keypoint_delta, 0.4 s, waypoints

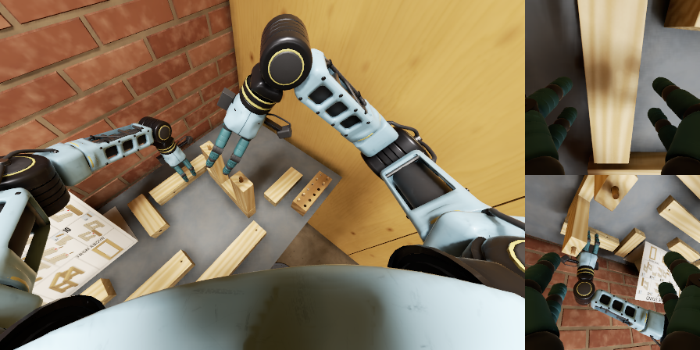R -79 317 267, -49 87 3, -17 -7 -98, 103, tips 19 -60 131, 19 59 132, -19 60 131, -19 -60 131. L -322 623 398, 0 100 0, 73 0 -68, 79, tips 19 48 131, 19 -48 131, -19 -48 131, -19 48 131. Base. Camera 1450, 0 86 51, 100 0 0

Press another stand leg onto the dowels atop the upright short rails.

R500500500501501504499500495t500500500i500500500m500500500r500500500 L499535500485499514516499485t500488500i500511500m500511500r500488500 B500500500
